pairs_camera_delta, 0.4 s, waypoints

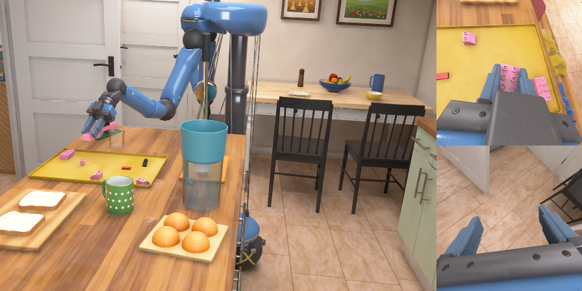R -277 -446 2877, -40 42 82, 63 -52 57, 94. L -473 -47 1603, -33 82 -48, -92 -17 35, 30. Base. Camera 599, 5 -95 -32

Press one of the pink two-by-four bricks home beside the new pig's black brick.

R: position x=+0 y=+0 z=+0 | L: position x=-5 y=-67 z=+128 rotation rx=+0.1 ry=+1.4 rz=+0.1 grip=-30 | base forward=+0 left=+0 turn_left=+0.0
